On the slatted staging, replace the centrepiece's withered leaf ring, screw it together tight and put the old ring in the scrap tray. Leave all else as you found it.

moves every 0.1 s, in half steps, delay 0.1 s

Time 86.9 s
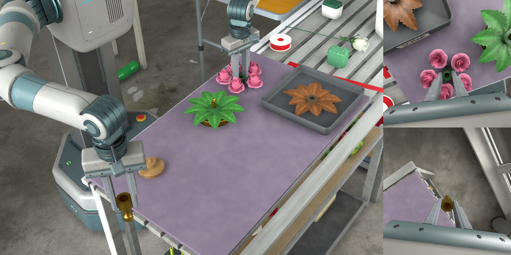C542 R447729433499600500401499484036e380668485 L525769605499600501418500443031e553693685

hold
hold
L500498502498500500496
L500498502498500500509
hold
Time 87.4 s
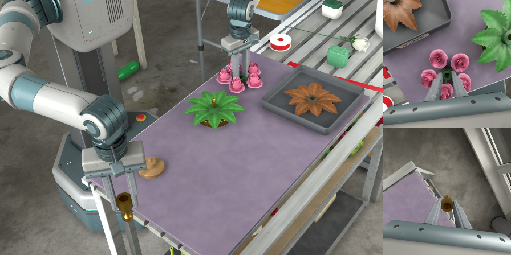C542 R447729433499600500401499484036e380668485 L525769605499600500418500443029e553693685

hold
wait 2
L498484502
L498470502e501482494
L498454502
L498444502
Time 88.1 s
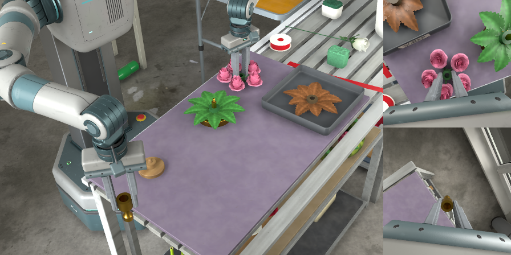C542 R447729433499600500401499484036e380668485 L525766605500600500418500443029e553691685

L498434502
L497426495
L484418470
L464416439502500500497
L446426407502500500496e506462375
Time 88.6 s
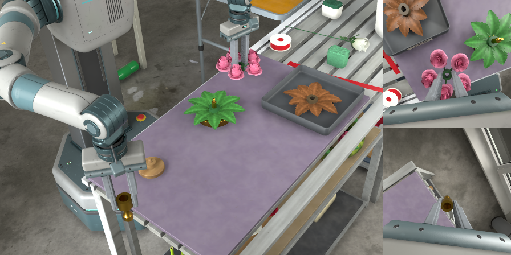C542 R447728433499600500401499484036e380668485 L523752601500600500418499442029e554685681

L434444386502500500509e502466355
L428466376500500500500
L425482372498500500497
L423494371498500500509
L427502372
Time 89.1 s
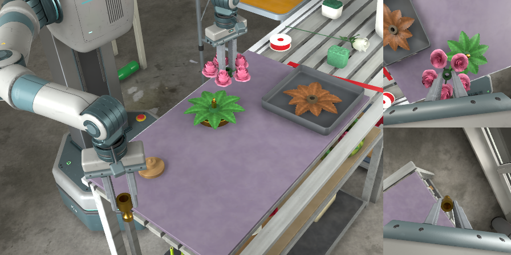C542 R447729433499600500401499484036e380668485 L510745578500600501418500442028e552680651

L437518391
L450530416
L468530448
hold
hold
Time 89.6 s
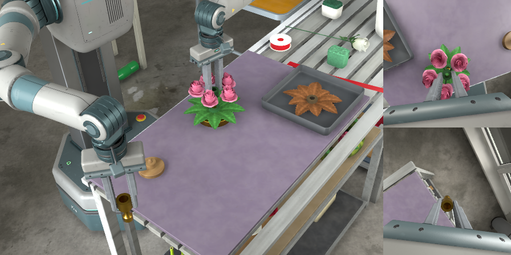C542 R447729433499600500401499484036e380668485 L501749562500600501418500442028e547683633

hold
hold
hold
L501512504
L501524504e502510500
L501536504
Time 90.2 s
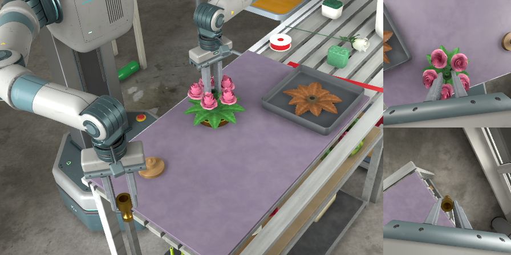C542 R447729433499600500401499484036e380668485 L500751561500600500418500442028e547684633

L501538504
L499540504
L502538502
L500530502
hold
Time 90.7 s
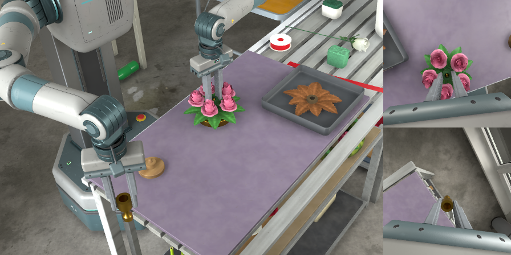C542 R447729433499600500401499484036e380668485 L501759562499600500418500442028e547688633

hold
hold
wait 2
R513496535500490500500 L500498502500500500510
R526496569500480500500 L500496502500500500504
R541496605500470500500 L501486504
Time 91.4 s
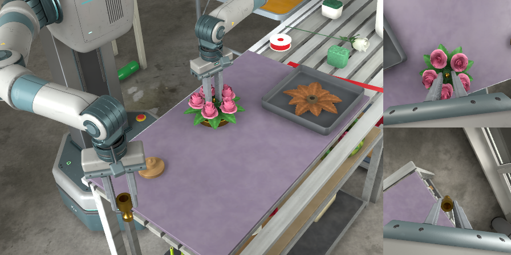C542 R448729435499600500402499482036e378667485 L500760561499600500418500442033e547689633

R549494625500466500500 L501472504
R553494636500462498500 L500456502
R555496638502462498500 L500446502
R554496640502460500500 L500438502
R556496641502460500500 L503430507
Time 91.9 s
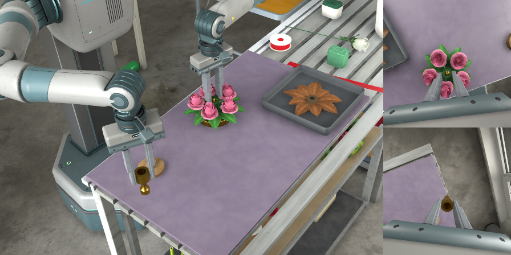C542 R458729458500600499409500459036e377667485 L501753562500600500418500442032e547684633

R556496643502460500500 L519420528
R556496643502460500500 L539416557500500500540
R556496643502460500500 L558424584500500500540e527458596
R556496641500460500500 L571440601500500500540
R556496641500460500500e567492520 L579460611500500500540
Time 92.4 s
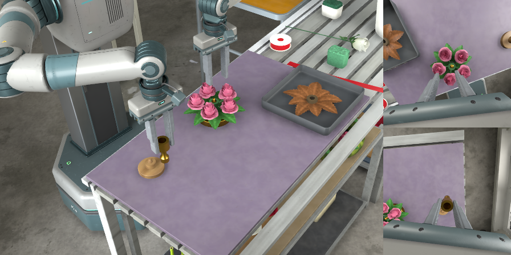C542 R469729485499600500423499436036e385666487 L507739570500600500418500442074e551676645

R555498638500460500500e571492523 L582476617500500500540
R555498638502460500500e580490529 L583488620502500500525
R555498638502460500500 L583494620
R555496638500462500500 L583498620
R555496638500462498500 L583498620
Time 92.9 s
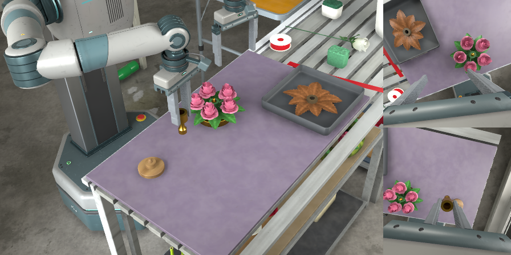C542 R480729512499600500443499418036e400664492 L523735592499600500418499443128e554677674

R555496638500460498500 L585498620
R553498638502460498500 L582498617
R553498638502460500500 L574498605e477506620
R553498636502460500500 L561498588
R552502632500458500500 L541498560
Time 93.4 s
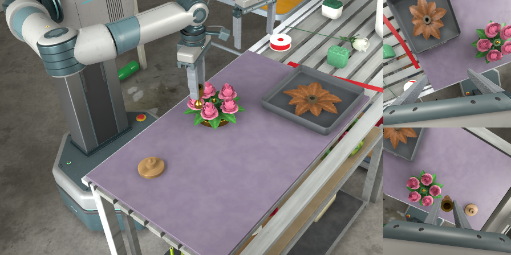C542 R492729539499600500467499406036e418663502 L540735614499600500418499443128e550679700

R548508622500458498500e586506565 L520498533
R538524602500468498500e570510556
R527536575
R515532546
hold
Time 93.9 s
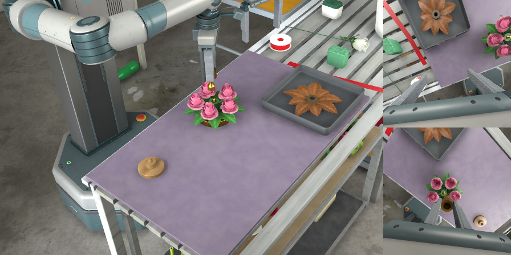C542 R500733560500600499488499401036e431665512 L544735620499600500418500443128e549679704

hold
hold
hold
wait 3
R495498497
hold
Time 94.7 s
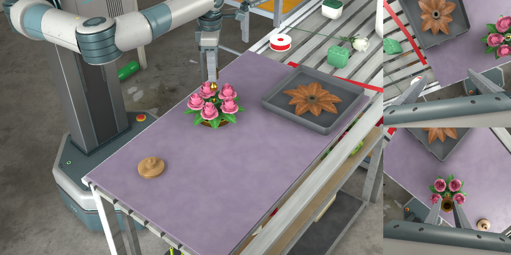C542 R501735562500600500489500401036e432666512 L544735620499600501418500443128e549679704

hold
hold
hold
R498518500
R498538500
R498550500 L496498499
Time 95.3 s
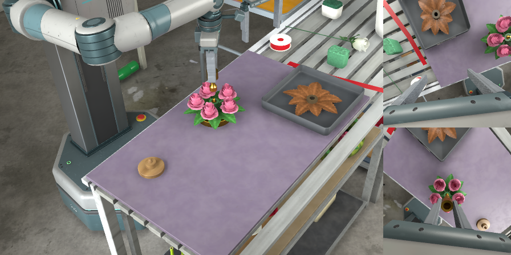C542 R501736561500600500489500401036e432667512 L544735620499600500418500443128e549679704

R498548500
R498538502
R498528502
R496516501
hold
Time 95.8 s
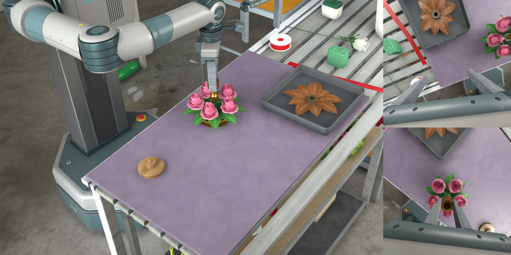C542 R501745561500600500489500401036e432672511 L544735620499600501418500443128e549679703

hold
hold
R498500500500544500500
R498500500500588500500
R498500500500624500500
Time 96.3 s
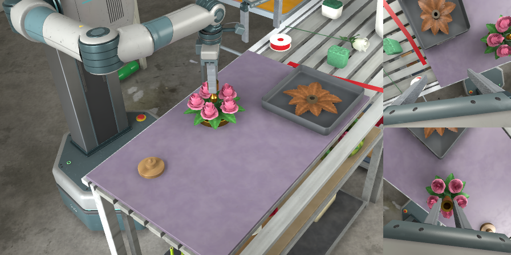C542 R501745561500600500479500402036e432672511 L544735620499600501418500443128e549679703

R498500502500640500500
R498500502500646500500e505484507
R498500502500648500500
R498500502500648500500
R498500502500648500500
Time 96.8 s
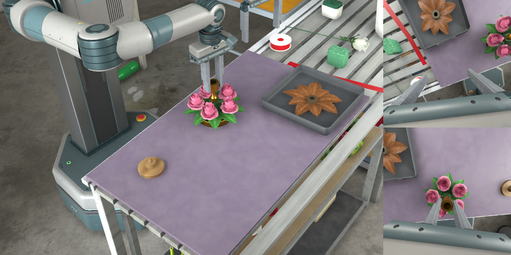C542 R501745561500600500409500460036e432669512 L543735620499600501418500443128e549679703

R498500502500648500500
R500500502500648500500e503482507
R500500502500648500500
R500500502500648500500
R500500502500648500500
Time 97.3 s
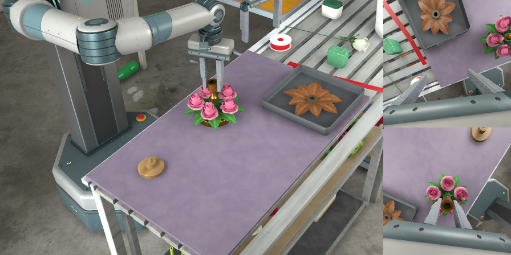C542 R501745561500600500416500555036e432665512 L543735620499600501418500443128e549679703

R500500502500650500500e502478509
R500500502500650500500
R500500502500650500500
R502500500500648500500
R502500500500648500500e503472513
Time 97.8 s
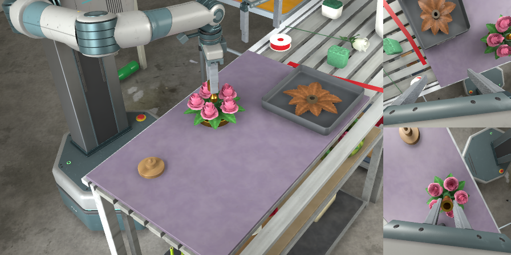C542 R500745561500600500502500600036e432660514 L543735620499600501418500443128e549679703

R502500500500648498500
R502500500500648498500
R500500500500648498500
R500500500500650498500
R500500498500650498500
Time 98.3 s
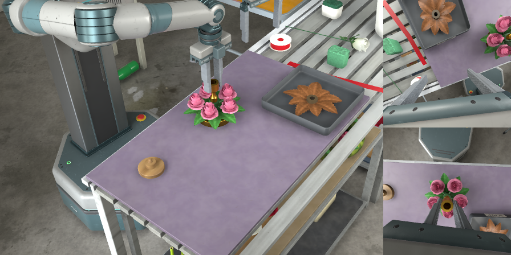C542 R501745561500600500585500553036e432654516 L544735620499600501418500443128e549679703

R500500498500650500500e507464524
R500500498500648500500
R500500498498640500500
R500500498498604500500
R498500498498562500500
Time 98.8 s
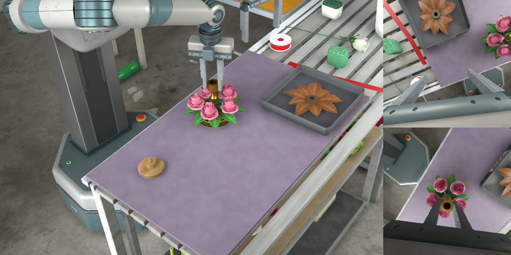C542 R501745561500600500591500459036e433647520 L544735620499600501418500443128e549679703

hold
hold
hold
hold
R498500500498500500510
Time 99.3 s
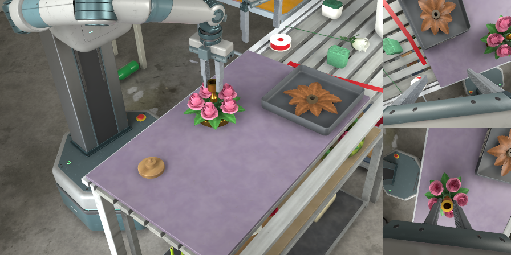C542 R501745561500600500582500442035e433646521 L544735620499600501418500443128e549679703

R498500500498498500508
R498500500500492500500
R498498500500452500500
R498498500500408500500
R498498500500372500500
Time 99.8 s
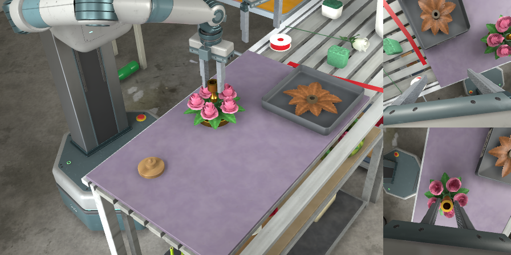C542 R501746561500600500588500453043e433647520 L544735620499600500418500443128e549679703

R498498500500356500500
R498498502500350500500
R498498502500346500500
R496498499500346498500
R496498499500346498500
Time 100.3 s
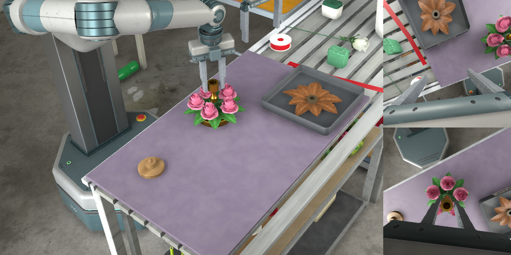C542 R501746561500600500589500546043e432655516 L544735620499600500418500443128e549679703

R498498500500346498500e501532488
R498498500500346500500
R498498502500344500500
R498498502500346500500
R498498502500346500500
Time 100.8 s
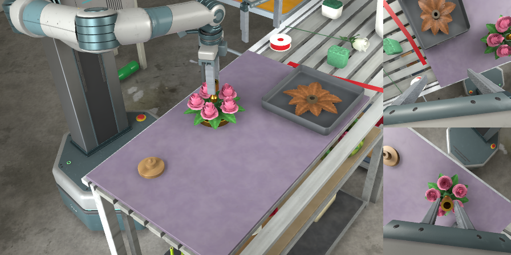C542 R501746561500600500505500600043e432661514 L544735620499600500418500443128e549679703

R496498499500346500500
R498498500500344500500
R496498499500344500500e503524496
R498498500500346500500
R496498499500346500500
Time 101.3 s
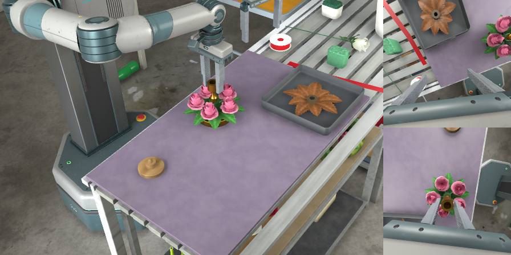C542 R501745561500600500416500554043e432666512 L544735620499600501418500443128e549679703

R498498500500346500500
R498498500500346500500
R498498500500344500500
R498498502500344500500e500516498
R498498500500344500500
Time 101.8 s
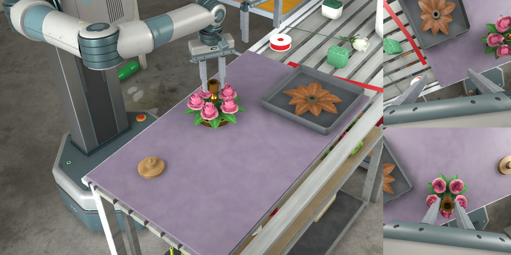C542 R501745561500600500411500455043e432670512 L544735620499600501418500443128e549679703

R496498501500346500500
R498498500500346500500
R498498500500346500500
R498498500500346500500
R498498500500352500500
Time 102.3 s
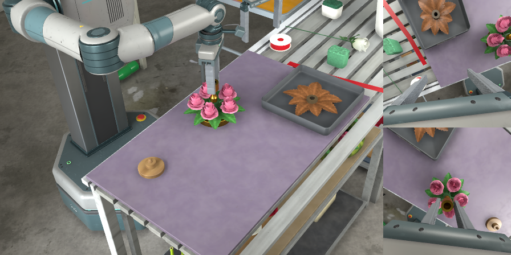C542 R501745561500600500494500400043e432673511 L544735620499600501418500443128e549679703

R498498502500392500500
R498498502500436500500
hold
R496498499500490500460
R496498499500498500460
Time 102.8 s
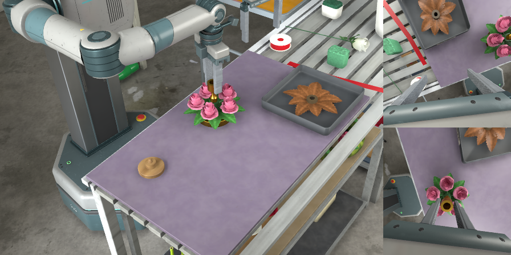C542 R501745561500600500550500413043e433675511 L544735620499600501418500443128e549679703

R496498499500500500460
R496498499500500500490
R496498499500500500490
R498498500500500500490
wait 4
R496498499500546500500e502492502
R496498499500594500500
R496498499500632500500
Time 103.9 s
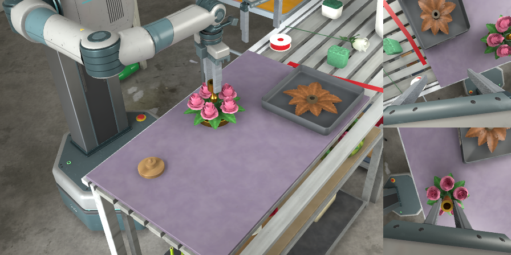C542 R501745561500600500541500409036e432674511 L544735620499600501418500443128e549679703

R496498499500646500500
R496498499500652500500
R496498501500654500500
R496498501500654500500e501480504
R498498502500654500500
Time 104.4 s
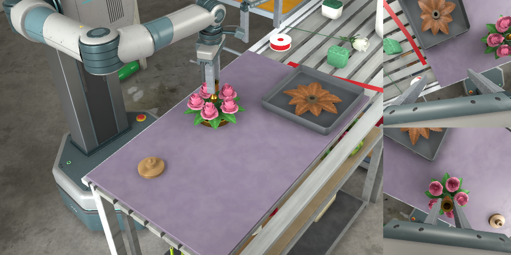C542 R501745561500600500447500415036e432671511 L544735620499600501418500443128e549679703

R498498502500654500500
R498498502500654500500
R498498502500656500500
R498498502500656500500
R500498502500656500500
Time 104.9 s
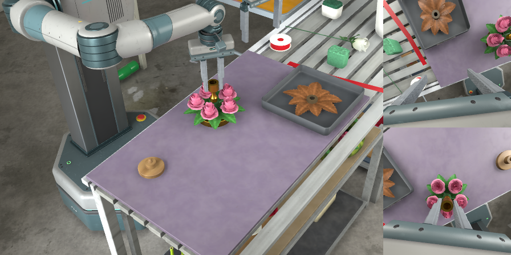C542 R501745561500600500400500503036e432668512 L543735620499600501418500443128e549679703

R500498502500654500500e504480509
R500498502500654500500
R500498502500654500500
R500498502500656500500
R502498502500656500500e504474511
